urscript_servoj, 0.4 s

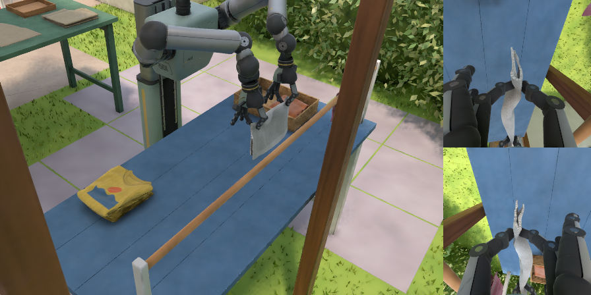R joints 133 37 -124 98 -69 26 -31, 591 -230 1045, 17 7 -98, -98 2 -17, 3, tips 0 -13 144, 23 87 142, 0 9 145, -23 77 145. L joints 126 6 -115 84 -65 29 -11, 594 -15 1043, 17 -8 -98, 99 1 17, 4, tips 0 12 144, 23 -78 145, 0 -9 145, -23 -79 145. Torso joints 666. Base. Camera 1227 -1331 1908, -46 65 -61, 80 60 3
servoj([2.3169, 0.6377, -2.1727, 1.7058, -1.2096, 0.4463, -0.5350]) # right
rq_move(248) # right
set_thumb([0.000, -0.013, 0.144]) # right
set_index([0.023, 0.087, 0.142]) # right
set_middle([0.000, 0.009, 0.145]) # right
set_ring([-0.023, 0.077, 0.145]) # right
servoj([2.2044, 0.1087, -2.0154, 1.4616, -1.1393, 0.5129, -0.1842]) # left
rq_move(248) # left
set_thumb([0.000, 0.012, 0.144]) # left
set_index([0.023, -0.078, 0.145]) # left
set_middle([0.000, -0.009, 0.145]) # left
set_ring([-0.023, -0.079, 0.145]) # left
set_torso([0.666])
set_base([0.000, 0.000, 0.0000])

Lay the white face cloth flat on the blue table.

servoj([2.3164, 0.6391, -2.1739, 1.7050, -1.2091, 0.4464, -0.5371]) # right
rq_move(254) # right
set_thumb([0.000, -0.006, 0.142]) # right
set_index([0.023, 0.089, 0.140]) # right
set_middle([0.000, -0.001, 0.141]) # right
set_ring([-0.023, 0.078, 0.145]) # right
servoj([2.2039, 0.1057, -2.0160, 1.4584, -1.1398, 0.5141, -0.1847]) # left
rq_move(255) # left
set_thumb([0.000, 0.006, 0.142]) # left
set_index([0.023, -0.079, 0.144]) # left
set_middle([0.000, 0.001, 0.141]) # left
set_base([-0.060, 0.046, 0.0000])
